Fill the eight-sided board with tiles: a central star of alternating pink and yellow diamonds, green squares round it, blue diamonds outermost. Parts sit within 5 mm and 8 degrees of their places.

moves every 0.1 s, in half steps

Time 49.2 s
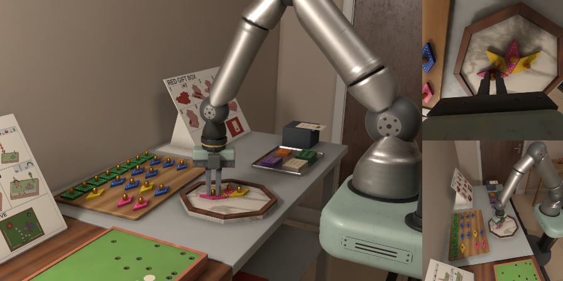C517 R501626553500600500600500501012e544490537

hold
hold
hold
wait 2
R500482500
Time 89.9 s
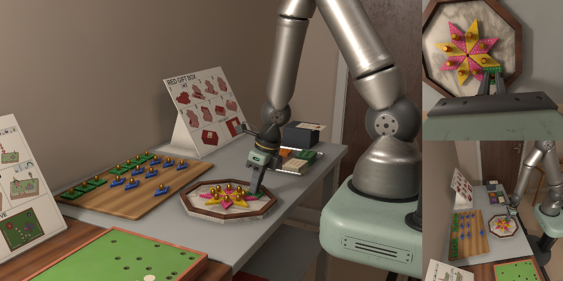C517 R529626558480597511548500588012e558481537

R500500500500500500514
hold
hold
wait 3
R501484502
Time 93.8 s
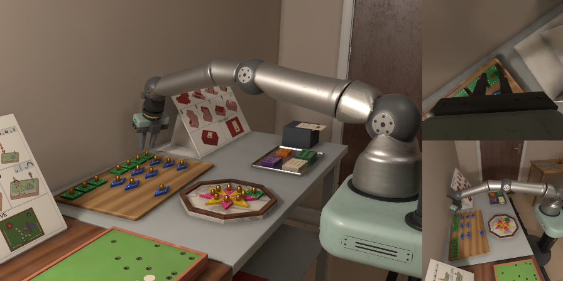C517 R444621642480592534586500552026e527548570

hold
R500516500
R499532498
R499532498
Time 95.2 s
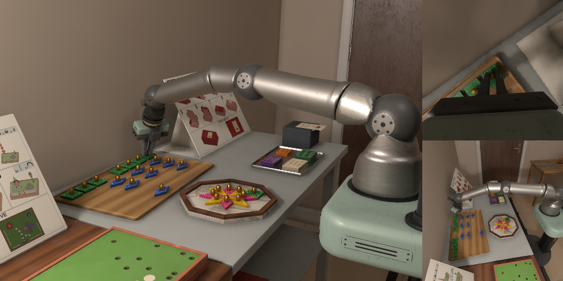C517 R444627642480592534586500552012e527552570

R502488499
R502474499
R509462493500496500500
R519462482499490498500
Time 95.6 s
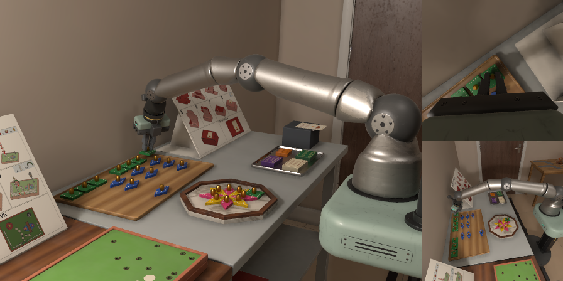C517 R445621641479592533584500554012e528546570

R535462467502486499500
R552470452502482499500
R565482437500480497500e553386490
R574496430500480497500e553400487
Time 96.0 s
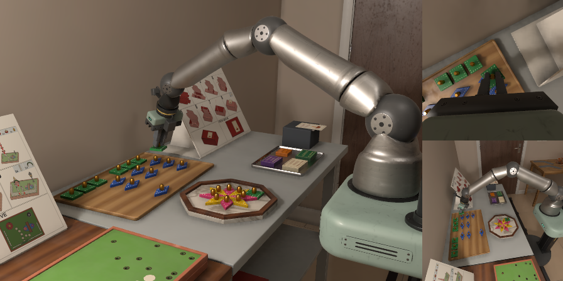C517 R457616630476592532576498565012e537521569

R576502426500482497500
R576502426500482497500
R575504427500480497500
R578502427500480497500
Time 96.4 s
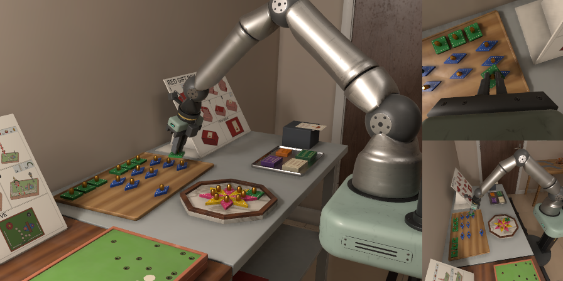C517 R474616614472591529566496575012e546503563

R578502427500480497500
R576502428499480496500
R576502428499480496500
R576500428500482497500
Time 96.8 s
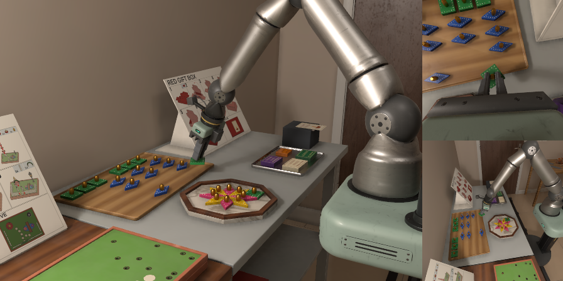C517 R490616598470592525554495584012e555491555

R574502430502482499500
R574502430500480497500
R575502427500480497500
R576500428500482497500
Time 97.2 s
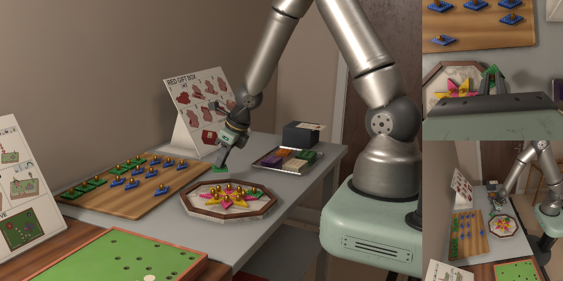C517 R505616584467592522542493590012e560483546

R570500433500482497500
R561502442500480497500
R544510458502482499500
R528518474502488499500
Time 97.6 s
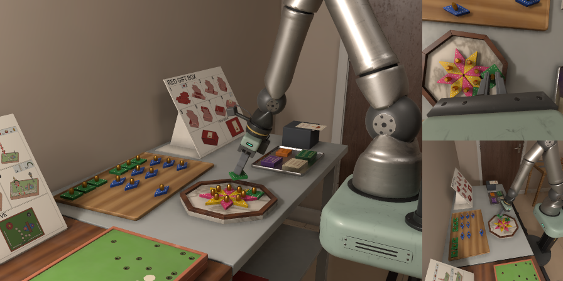C517 R519617571465592518528492596012e563478538

R513514487500494497500
hold
R500502500
hold
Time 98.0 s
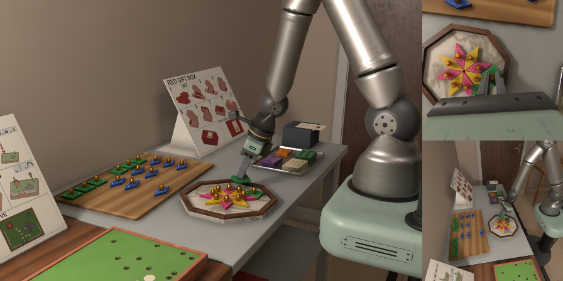C517 R520618570466592517527492596012e562479538

hold
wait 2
R500512500
R500522500501498502500
R498522501
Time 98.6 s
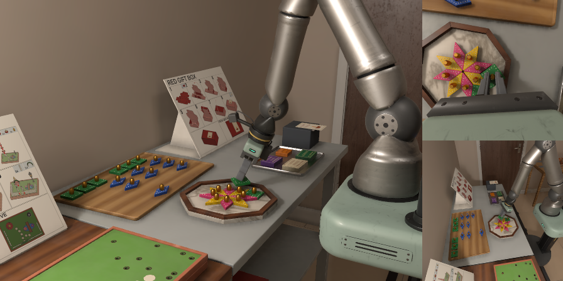C517 R520620570466592517527492596012e558481538

R500516500
R499512498
R499510496497500500500e486508498
R500512497491500505500e504508525
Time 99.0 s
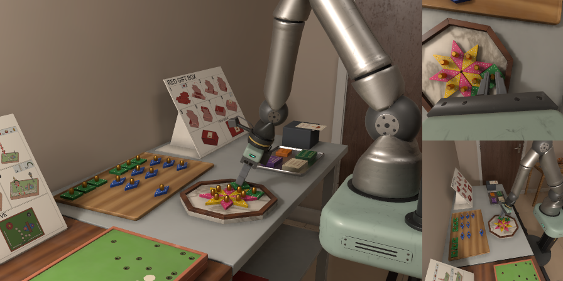C517 R520624570465592517526491596012e554483538

R500512500486500508500e525510552
R501506502489502506500
hold
hold
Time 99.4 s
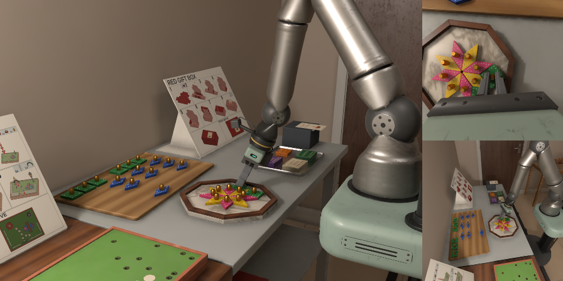C517 R520625570462592511527500596012e558484545

hold
R500502500500498500514
hold
hold
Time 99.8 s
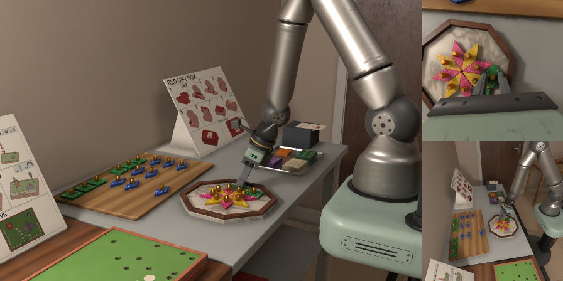C517 R520625569462592511526500597026e558484545

hold
hold
hold
R500482500
R498466501
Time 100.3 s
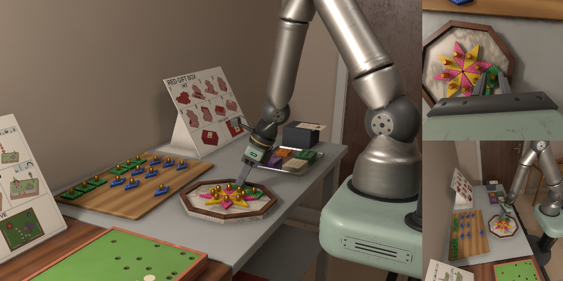C517 R519623569462592511526499597026e560483545

R491466507498502501500
R478474514
R459486529499502498500
R442496543500504497500
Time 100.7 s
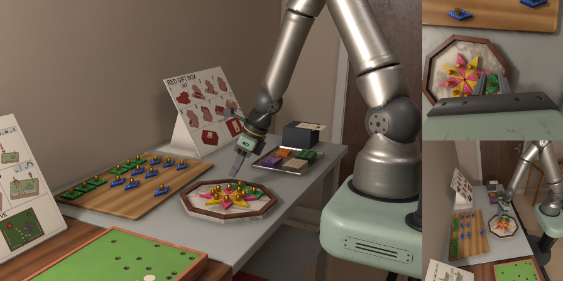C517 R513618574463592511528500596026e568481548

R428502554500504497500
R421500559499504498500
R421498561
R418498561500504500500
